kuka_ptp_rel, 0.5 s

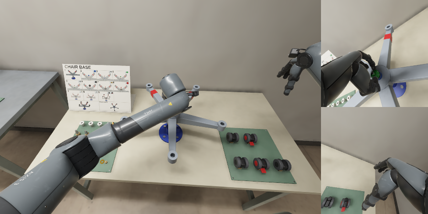R joints -2 69 22 108 50 -86 39, 499 -578 371, 0 -1 -100, 82 -57 0, 96, tips 17 -13 122, 29 106 123, 6 107 125, -18 107 121. L joints 59 4 -59 74 26 -81 65, 595 -156 201, -11 -2 -99, -99 12 11, 10, tips 17 -27 108, 25 -63 109, 6 -45 64, -13 -42 57. Torso joints 681. Base. Head -10 46. Camera 130 -14 711, 69 -12 -72, -18 -98 0

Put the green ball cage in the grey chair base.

L: PTP_REL {A1 -0.18, A2 -0.07, A3 -0.19, A4 -0.36, A5 -0.13, A6 0.43, A7 0.02}
L: GRIP(0.0)
